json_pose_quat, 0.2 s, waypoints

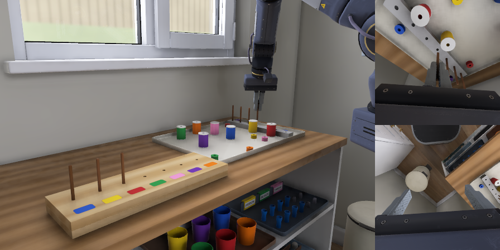R 377 -10 291, 0 0 -100, 0 100 0, 110. L 562 317 94, 25 -4 -97, 14 99 0, 5. Base. Camera -527 665 289, 97 -8 -23, -8 -100 0
{"right": {"position": [0.377, -0.010, 0.291], "rotation": [0.001, 0.000, -1.000, 0.001], "gripper": 0.110}, "left": {"position": [0.562, 0.317, 0.094], "rotation": [0.129, 0.071, 0.989, -0.010], "gripper": 0.005}, "base": [0.000, 0.000, 0.000]}

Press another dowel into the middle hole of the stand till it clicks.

{"right": {"position": [0.377, -0.009, 0.292], "rotation": [0.001, 0.000, -1.000, 0.000]}, "left": {"position": [0.468, 0.395, 0.144], "rotation": [0.130, -0.078, 0.988, 0.010], "gripper": 0.000}, "base": [0.000, 0.000, -0.001]}
